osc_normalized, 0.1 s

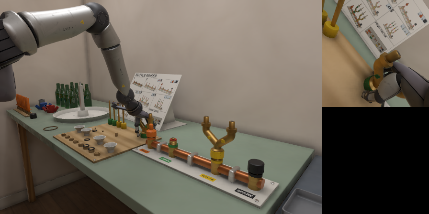R 566 -80 19, 0 0 -100, 100 0 0, 48, tips 13 9 104, 18 69 105, 4 70 105, -11 70 102. Base. Camera -16 -775 318, 69 70 -20, 71 -71 -1

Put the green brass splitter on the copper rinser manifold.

[0.000, 0.000, 0.000, 0.000, 0.000, 0.000, 0.07, 0.000, 0.006, 0.000, 0.000, 0.000, 0.000, 0.000, -0.006, 0.000, 0.000, -0.006, 0.000, 0.000, 0.000, 0.000]
